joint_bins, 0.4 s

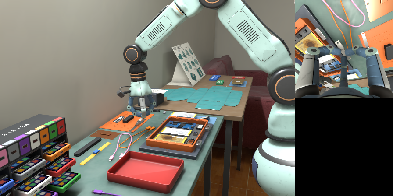R joints -2 23 97 0 54 62, 464 17 76, -9 0 -100, 50 -87 -4, 13, tips 0 -16 133, 10 6 133, -14 9 133. Torso joints 192. Base. Camera 43 994 445, 37 -89 -26, -93 -37 -3

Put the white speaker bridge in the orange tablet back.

137 170 49 127 163 117 0 128 128 128 129 129 128 128 128 128 128 128 128 128
